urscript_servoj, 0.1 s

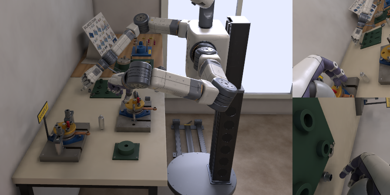R joints 93 24 -117 83 40 -20 8, 708 -40 32, 69 -13 -71, 18 98 0, 29, tips 15 16 125, 15 77 125, 6 43 74, -10 41 66, -21 39 60. L joints 93 94 -70 79 137 -90 -62, 417 527 282, 17 -26 -95, -53 79 -31, 31, tips 15 -24 124, 24 -70 126, 6 -70 125, -10 -40 65, -21 -39 59. Torso joints 647. Camera 279 1551 842, 4 -88 -48, -100 -4 -1
servoj([1.6256, 0.4267, -2.0451, 1.4478, 0.6938, -0.3429, 0.1371]) # right
rq_move(178) # right
set_thumb([0.015, 0.016, 0.125]) # right
set_index([0.015, 0.077, 0.125]) # right
set_middle([0.006, 0.043, 0.074]) # right
set_ring([-0.010, 0.041, 0.066]) # right
set_little([-0.021, 0.039, 0.060]) # right
servoj([1.6175, 1.6490, -1.2161, 1.3805, 2.3858, -1.5639, -1.0782]) # left
rq_move(173) # left
set_thumb([0.015, -0.024, 0.124]) # left
set_index([0.024, -0.070, 0.126]) # left
set_middle([0.006, -0.070, 0.125]) # left
set_ring([-0.010, -0.040, 0.065]) # left
set_little([-0.021, -0.039, 0.059]) # left
set_torso([0.647])

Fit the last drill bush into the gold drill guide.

servoj([1.6627, 0.4363, -2.0513, 1.4845, 0.7218, -0.3603, 0.1334]) # right
rq_move(172) # left
set_thumb([0.015, -0.023, 0.124]) # left
set_middle([0.007, -0.070, 0.126]) # left
